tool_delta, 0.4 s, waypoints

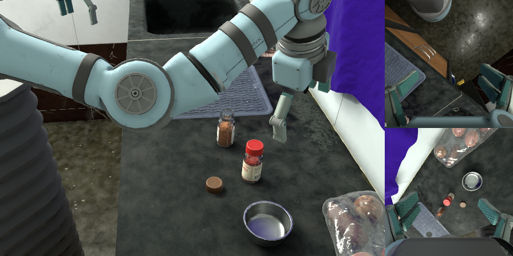R 183 374 519, 20 96 20, -59 28 -75, 120. L -350 458 1136, 0 100 0, -78 0 62, 120. Camera 647, 0 62 79, 100 0 0

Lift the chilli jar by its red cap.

R426465570476502553500 L500501500500500500500
